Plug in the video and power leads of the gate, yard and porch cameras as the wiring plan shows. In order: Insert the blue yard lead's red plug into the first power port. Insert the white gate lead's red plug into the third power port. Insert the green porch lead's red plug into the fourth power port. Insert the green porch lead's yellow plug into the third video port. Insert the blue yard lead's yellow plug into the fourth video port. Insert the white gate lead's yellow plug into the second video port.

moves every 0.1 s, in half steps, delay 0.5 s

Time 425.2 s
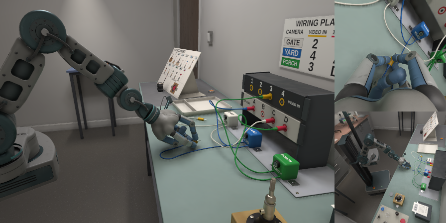C520 R518593428574566514519500402010t500487658i521500658m500515661r524500598e424500396

R500494500
R496476497
R495454495498502502500
R494430489
R499412484499502504500
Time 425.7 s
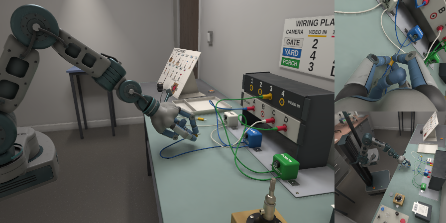C520 R518588428574566514519500402009t500489658i521500658m500516661r524500598e422498394

R507404473499504504500
R518406467499504504500
R531412465499504504500
R544418461
R558430460499502504500
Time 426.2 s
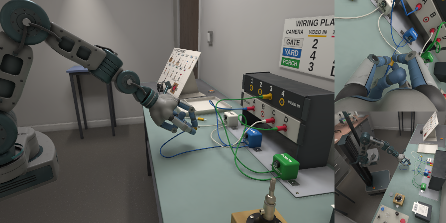C520 R517578427574566513518499402008t500490658i520500658m500517661r524500598e417494391

R570444460499504504500
R582462462500504502500
R589476468500504502500e573528509
R596492475
R599506484500502502500
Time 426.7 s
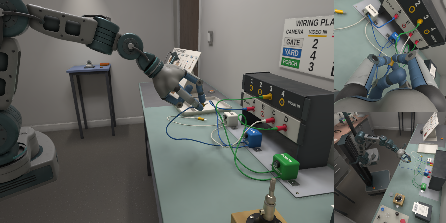C520 R524552417572569511515500401008t500490658i520500658m500517661r524500598e414491385

R599518494500504502500
R595524501
R584524505500504500500
R570522509
R549516509498502500500
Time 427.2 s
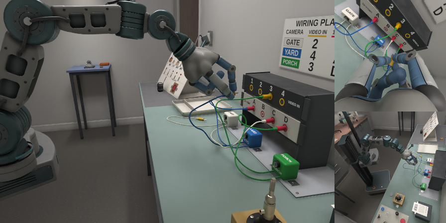C520 R547545408569572508512500401008t500490658i520500658m500517661r524500598e435498388

R531508506
R516502503
hold
hold
hold
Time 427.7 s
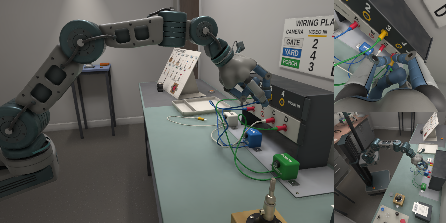C520 R569552408567574506509500400008t500490658i520500658m500517661r524500598e455509394

R507500505502506500500
R513502506502512502500
R513504508
R509502504500504502500
R505498497
